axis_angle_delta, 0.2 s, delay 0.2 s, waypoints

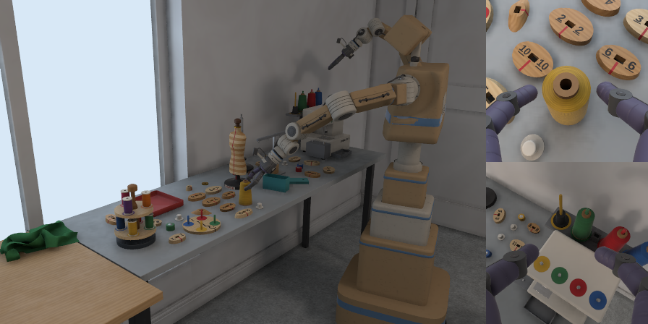R 486 -319 481, 68 18 -71, 26 -97 0, 53, tips 0 -35 146, 0 34 146. L 557 583 83, 61 35 -71, 49 -87 0, 56, tips 0 36 146, 0 -36 146. Base. Camera -198 2149 721, 42 -86 -30, -90 -44 0

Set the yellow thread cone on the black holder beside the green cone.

right position: 0.0 0.0 0.0; gripper: 5.3; index: 0.0 0.0 0.0
left position: 0.0 0.0 0.1; rotation: -0.02 -0.84 -0.54 0.3; gripper: 4.3; thumb: 0.0 -0.7 0.0; index: 0.0 0.7 0.0
